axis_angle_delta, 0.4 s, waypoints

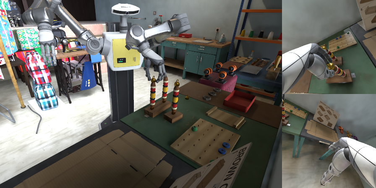R 424 -472 1079, 0 0 -100, 100 0 0, 104, tips 9 -10 133, 25 112 135, 7 113 135, -11 113 131. L 658 -13 1006, 0 0 -100, -69 -72 -1, 28, tips 15 -28 135, 25 -73 135, 7 -73 135, -11 -44 72. Base. Camera 1363 -345 1305, -84 32 -44, 35 94 1

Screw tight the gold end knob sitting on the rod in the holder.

right position: 0.0 -0.1 0.0; rotation: 0.35 0.94 0.06 0.1; thumb: 0.0 0.0 0.0
left position: 0.0 -0.1 0.0; rotation: -0.30 0.94 0.15 0.1; gripper: 1.8; thumb: 0.1 -0.6 0.0; index: 0.0 0.4 0.1; middle: 0.0 0.5 0.0; ring: 0.0 0.0 0.0
base: 0.0 0.0 0.0
